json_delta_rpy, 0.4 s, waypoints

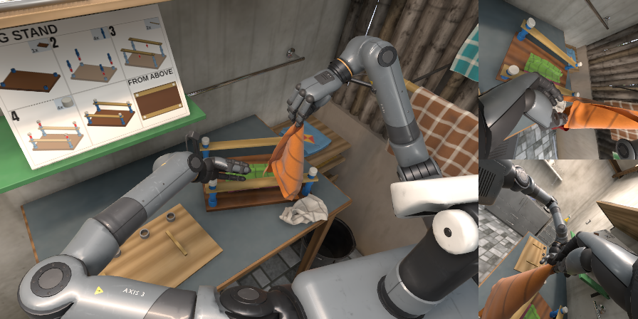R 516 -49 1234, 3 31 -95, -26 92 29, 0, tips 14 46 124, 24 53 125, 6 53 127, -13 48 121. L 519 86 1077, -27 -95 -13, -74 12 67, 26, tips 16 -25 124, 25 -68 125, 6 -68 125, -15 -69 121. Base. Camera -51 303 1730, 66 -23 -71, -27 -96 7

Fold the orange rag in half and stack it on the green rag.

{"right": {"position": {"x": -2.1, "y": -0.1, "z": 0.1}, "rotation": {"roll": 2.9, "pitch": 11.4, "yaw": 2.2}, "thumb": {"thumb_x": 7.2, "thumb_y": 30.6, "thumb_z": -15.3}, "index": {"index_x": -1.1, "index_y": -19.4, "index_z": -9.0}, "middle": {"middle_x": 0.0, "middle_y": -13.7, "middle_z": -7.4}, "ring": {"ring_x": 0.4, "ring_y": 0.8, "ring_z": 0.0}}, "left": {"position": {"x": 0.4, "y": 5.9, "z": 1.4}, "rotation": {"roll": 0.0, "pitch": 0.4, "yaw": -0.8}, "grip": 0.28, "thumb": {"thumb_x": 0.0, "thumb_y": -0.3, "thumb_z": 0.7}, "index": {"index_x": -0.1, "index_y": -0.2, "index_z": 0.0}, "middle": {"middle_x": 0.0, "middle_y": 0.5, "middle_z": 0.3}, "ring": {"ring_x": -0.4, "ring_y": 0.4, "ring_z": -0.2}}}
